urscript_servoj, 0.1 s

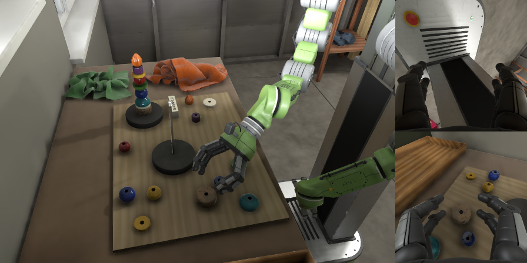R joints -52 -16 62 65 -1 -71 133, 508 218 897, 72 41 -56, 49 -87 0, 63, tips 18 -40 147, 18 40 147, -18 40 147, -18 -40 147. L joints -10 -46 29 72 58 -88 109, 88 67 508, -33 -46 -82, 4 -88 48, 126, tips 18 74 147, 18 -74 147, -18 -74 147, -18 74 147. Torso joints 622. Base. Camera 624 698 1489, -13 -74 -66, -99 17 0
servoj([-0.9011, -0.2731, 1.0891, 1.1400, -0.0251, -1.2314, 2.3227]) # right
rq_move(127) # right
set_thumb([0.018, -0.040, 0.147]) # right
set_index([0.018, 0.040, 0.147]) # right
set_middle([-0.018, 0.040, 0.147]) # right
set_ring([-0.018, -0.040, 0.147]) # right
servoj([-0.1724, -0.8065, 0.5039, 1.2615, 1.0095, -1.5400, 1.8958]) # left
rq_move(0) # left
set_thumb([0.018, 0.074, 0.147]) # left
set_index([0.018, -0.074, 0.147]) # left
set_middle([-0.018, -0.074, 0.147]) # left
set_ring([-0.018, 0.074, 0.147]) # left
set_torso([0.622])
set_base([0.000, 0.000, 0.0000])

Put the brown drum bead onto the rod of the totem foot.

servoj([-0.8969, -0.2560, 1.0724, 1.1233, -0.0316, -1.2110, 2.3186]) # right
servoj([-0.1715, -0.8051, 0.5030, 1.2601, 1.0093, -1.5396, 1.8943]) # left
set_base([0.000, 0.000, 0.0002])
